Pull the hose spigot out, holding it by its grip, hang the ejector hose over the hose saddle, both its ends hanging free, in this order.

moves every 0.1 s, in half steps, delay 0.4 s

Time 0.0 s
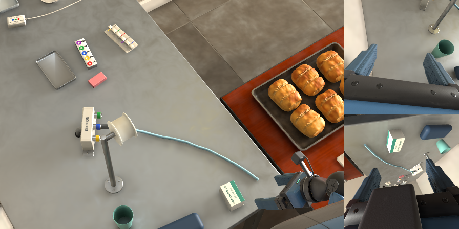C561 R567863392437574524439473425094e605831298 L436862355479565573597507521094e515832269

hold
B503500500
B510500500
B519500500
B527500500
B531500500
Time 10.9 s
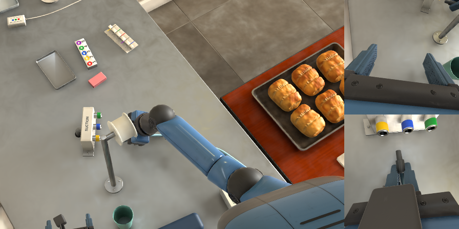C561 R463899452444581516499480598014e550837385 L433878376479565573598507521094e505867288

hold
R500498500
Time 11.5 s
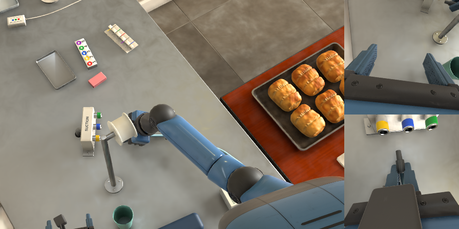C561 R463899452444581516499480598023e550837385 L433878376479565573598508521094e505867288

R533448500494512500500
R559446500490518501500
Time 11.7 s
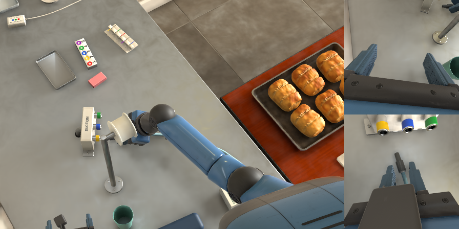C561 R463899452444581516499480598030e550837385 L433877376479565573598508521094e505867288

R585464496490520501503
R599484494490520501500
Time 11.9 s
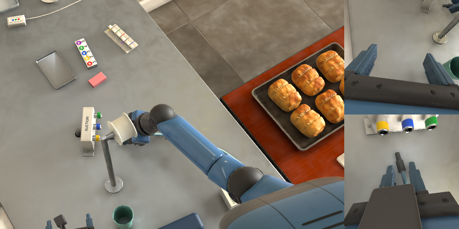C561 R464898452444582516499480598030e551838385 L433877376479565573598508521094e505867288

R604500493487518501500
R607508493487518501500
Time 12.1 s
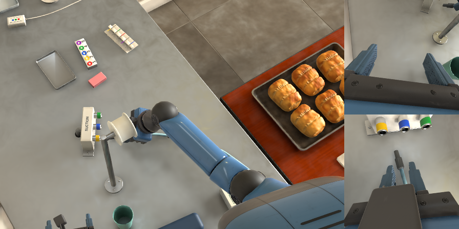C561 R468892452445582517505483598030e555843382 L433878376479565573598507521094e505867288

R605508494489518499500
R599506494492518500500
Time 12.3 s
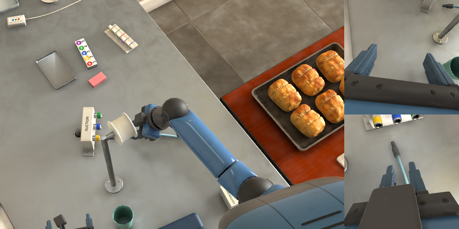C561 R479889452446582518513486598031e562849379 L433877376479565573598507521094e505867288

R594506494492516500500
R575506494492514500500
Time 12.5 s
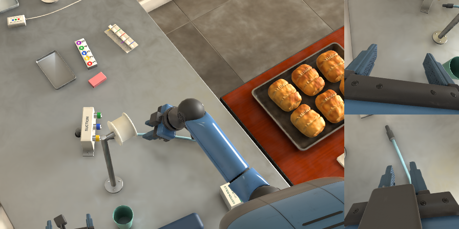C561 R490889451447583518520491598033e569854375 L433877376479565573598508521094e505867288

R554504497494510500500
R531504499
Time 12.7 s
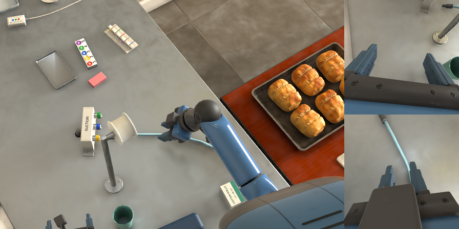C561 R502890450449584519526495596033e575857372 L433877376479565573598507521094e505867288

R513502499497502500500
hold
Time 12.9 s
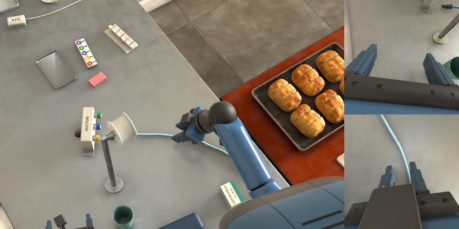C561 R512890450450584519532498595033e579859369 L433877376479565573598508521094e505867288

hold
hold
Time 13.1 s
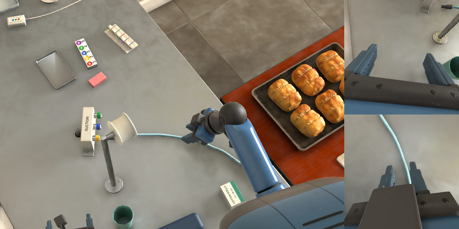C561 R517890449450584519535499594033e581860368 L433877376479565573598508521094e505867288

R500518506500500500497
R499536511500502500500
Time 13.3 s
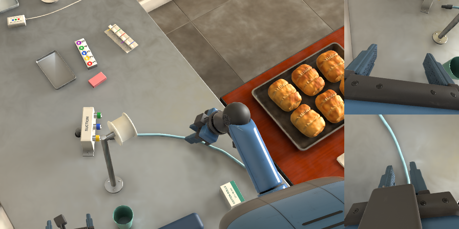C561 R517891449450585519536500593033e581860368 L433877376479565573598508521094e505867288

R499536511
R500528506
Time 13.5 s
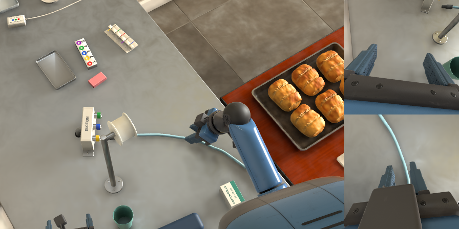C561 R517891449450585519536500593033e581860368 L433877376479565573598508521094e505867288

R500522503
R500518500
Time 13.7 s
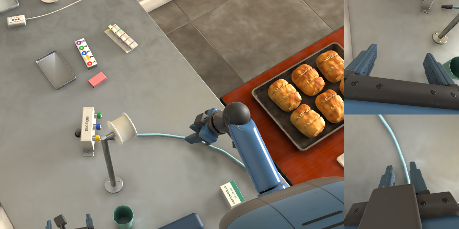C561 R517894450450585519536500593033e581860369 L433877376479565573598508521094e505867288

R500510500
hold
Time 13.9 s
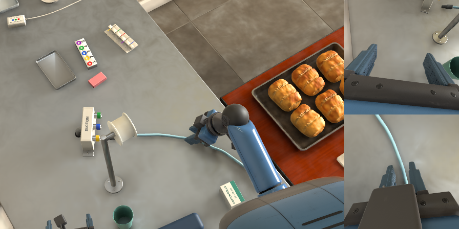C561 R517897451450585519537500593030e581860369 L433877376479565573598508521094e505867288

R500500500501500499497
R500500500501500499470
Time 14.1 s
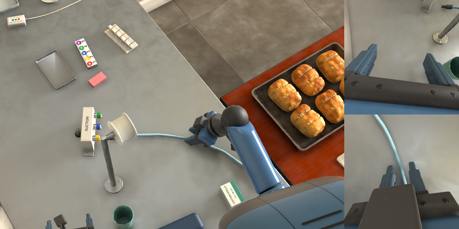C561 R517900452450585519536500593030e581860369 L433877376479565573598508521094e505867288

hold
hold
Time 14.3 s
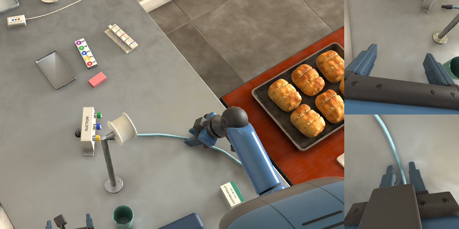C561 R517901451450585519537500593030e581860369 L433877376479565573598508521094e505867288

hold
hold
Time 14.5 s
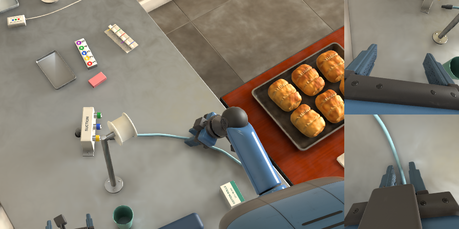C561 R517901452451585520537500593030e581860368 L433877376479565573598508521094e505867288

hold
hold
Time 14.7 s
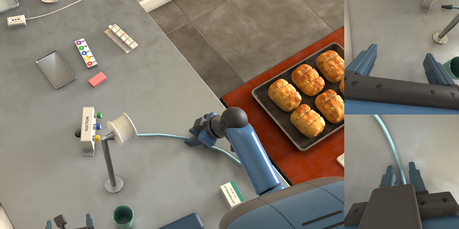C561 R517901452451585520537499593028e581860368 L433877376479565573598508521094e505867288

hold
hold
